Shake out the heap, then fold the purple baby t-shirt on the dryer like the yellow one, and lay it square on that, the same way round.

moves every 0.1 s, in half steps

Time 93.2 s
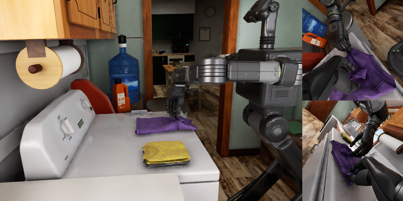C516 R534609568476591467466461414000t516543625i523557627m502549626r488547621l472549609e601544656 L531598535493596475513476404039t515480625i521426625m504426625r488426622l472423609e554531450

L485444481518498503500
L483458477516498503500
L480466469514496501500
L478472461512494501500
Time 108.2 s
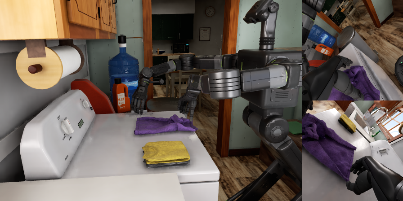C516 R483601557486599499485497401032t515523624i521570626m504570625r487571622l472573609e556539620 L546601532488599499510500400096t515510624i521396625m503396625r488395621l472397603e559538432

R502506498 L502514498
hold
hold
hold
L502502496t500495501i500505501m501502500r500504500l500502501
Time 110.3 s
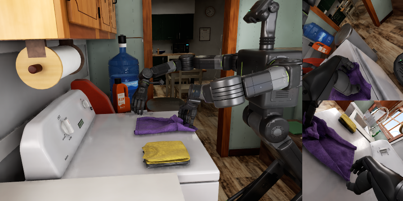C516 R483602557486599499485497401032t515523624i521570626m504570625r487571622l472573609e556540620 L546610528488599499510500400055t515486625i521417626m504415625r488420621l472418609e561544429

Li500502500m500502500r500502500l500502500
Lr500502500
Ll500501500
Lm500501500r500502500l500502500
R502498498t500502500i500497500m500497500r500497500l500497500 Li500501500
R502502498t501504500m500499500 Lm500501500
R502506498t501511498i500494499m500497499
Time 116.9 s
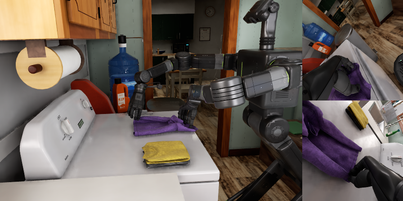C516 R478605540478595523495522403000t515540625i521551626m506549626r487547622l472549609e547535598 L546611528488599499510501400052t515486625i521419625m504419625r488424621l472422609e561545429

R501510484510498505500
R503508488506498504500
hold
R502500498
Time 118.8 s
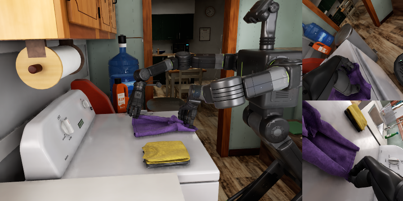C516 R477601538476595521498521402000t515540625i521551626m506549626r487547622l472549609e547535596 L546611528488599499510501400052t515486625i521419625m504419625r488424621l472422609e561545429

R497500482508502500500e496492470
R497508476512504501500e493488455
R498508472514504501500e493492449
R497510476514504501500e495504454
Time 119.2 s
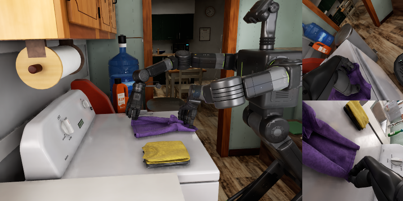C516 R476602534477593528495528404000t515540625i521551626m506549626r487547622l472549609e546533588 L546611528488599499510501400052t515486625i521419625m504419625r488424621l472422609e561545429

R499514482514502501500e497508458
R501518488512502501500
R501516490510502503500
R500514492508502502500
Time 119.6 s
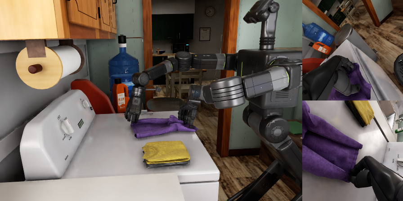C516 R475606531477590537493536407000t515540625i521551626m506549626r487547622l472549609e545534581 L546611528488599500510501400052t515486625i521419625m504419625r488424621l472422609e561545429

R500510496
R502506498502500500500
hold
hold
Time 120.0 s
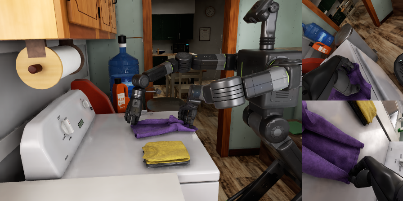C516 R475608530476589539493539408000t515540625i521551626m506549626r487547622l472549609e545535578 L546611528488599500510501400052t515486625i521419625m504419625r488424621l472422609e561545429

hold
hold
hold
R502498504
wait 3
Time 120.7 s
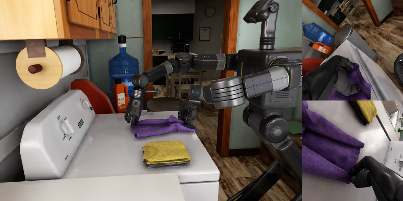C516 R475608531476589539493538408000t515540625i521551626m506549626r487547622l472549609e545535579 L546611528488599500510501400052t515486625i521419625m504419625r488424621l472422609e561545429

R502502500
R502508500498500500500
R500510502494500500500
R500508506492498500500
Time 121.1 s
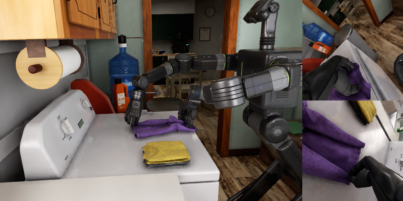C516 R475610531477590537493536407000t515540625i521551626m506549626r487547622l472549609e545537579 L546611528488599500510501400052t515486625i521418625m504419625r488424621l472422609e561545429

R499504510490498499500
R497500516488498499500
R497498522486496499500
R498498526486496499500
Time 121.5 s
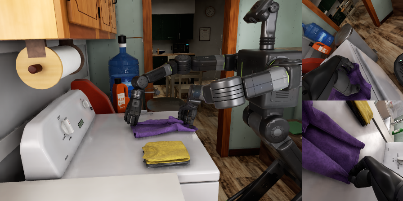C516 R474610534476593528496528404000t515540625i521551626m506549626r487547622l472549609e545539585 L546611528488599500510501400052t515486625i521419625m504419625r488424621l472422609e561545429

R498498526488496499500
R499498524488496501500
R499498520488498501500
R501498520490498499500
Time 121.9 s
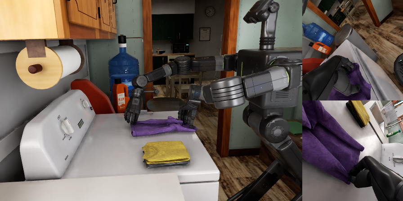C516 R473610538476595519498519402000t515540625i521551626m506549626r487547622l472549609e546541592 L546611528488599500510501400052t515486625i521419625m504419625r488424621l472422609e561545429

R501498514492498500500
R501500510
R502500504498500500500
hold
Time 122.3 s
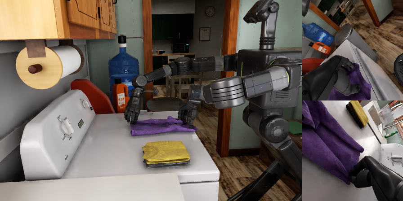C516 R473610540476596516498516401000t515540625i521551626m506549626r487547622l472549609e547543595 L546611528488599499510501400052t515486625i521419625m504419625r488424621l472422609e561545429

hold
R502498500498498500500 L502492498
R502498502494498500500 L502480498
R502498502494498500500 L502472500i500501500
R502496502494498500500 L502470502t500503500i500499500m500499500r500493500l501495500
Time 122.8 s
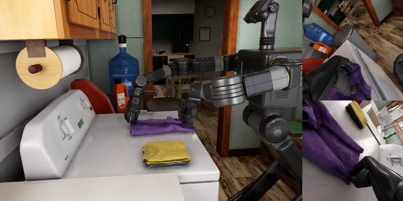C516 R473610540476596513500513401000t515540625i521551626m506549626r487547622l472549609e547544596 L546608528488599499510500400052t515486625i521419626m504419625r488424621l472422609e561543429

R502496500494500500500 L502472500t500509500i500493500m500493500r500487500l500487500
R502498500494500500500 L500474498t500510500i500490500m500491500r500487500l500487499
R502498500 L502482500r500492500
hold
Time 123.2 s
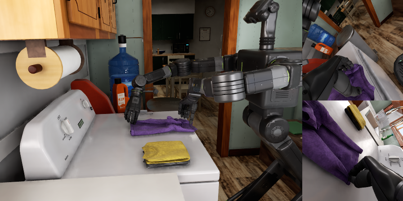C516 R473610540476597509500510400000t515540625i521551626m506549626r487547622l472549609e547545597 L546603528488599499510500400070t515495625i521410626m504411625r488410622l472409608e561540428

hold
Ll500499500
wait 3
R504498498
hold
hold
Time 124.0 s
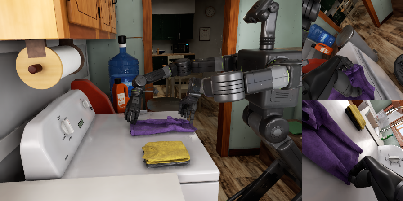C516 R473610540476597509500510400000t515540625i521551626m506549626r487547622l472549609e547545597 L546603528488599499510500400072t515496625i521410626m504410625r488409622l472409609e561540429

hold
R502498500498500502500e498498500 L496488496t500496500i500505500m500506500r500506500l500506501
R502498500496500502500e500498502 L490474493500498502500t500490500i500510500m500511500r500511500l500512501
R502496500494498500500 L483460489t500490500i500511500m500512500r500512500l500510500
R502496500492498500500 L477454487500498502500t500490500i500511500m500512500r500512500l500506498
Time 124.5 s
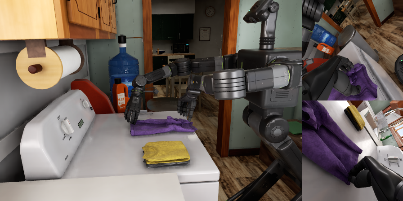C516 R473610540476597507501507400000t515540625i521551626m506549626r487547622l472549609e547544597 L544598527487599499510500401054t515488625i521419626m504420625r488420622l473421610e562537427

R502498500490500499500 L469450482500498504500t500490500i500512500m500512500r500512500l500507499e509466485
R502498502490500499500 L463454480t500490500i500505500m500505500r500505500l500504500
R502496504490500501500 L459470477502500504500t500497500i500506500m500504500r500504500l500505500
R502496502490500501500 L457486477t500496500l500503500
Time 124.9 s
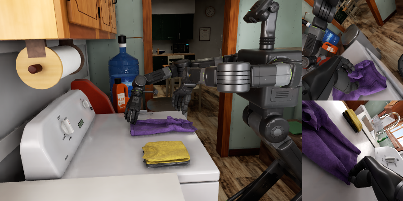C516 R473610540476597500501500400000t515540625i521551626m506549626r487547622l472549609e548546599 L536589523485599499511501401033t515478625i521429626m504430625r488429622l473427609e564532424

R502498500490498499500 L455494475504500502500t500494498i500505499m500503499
R502498500492498498500 L452496473506500502500t500497500i500501500m500501500
R502498500492498500500 L446500471508500502500
R504498500492498500500 L444500471508500502500
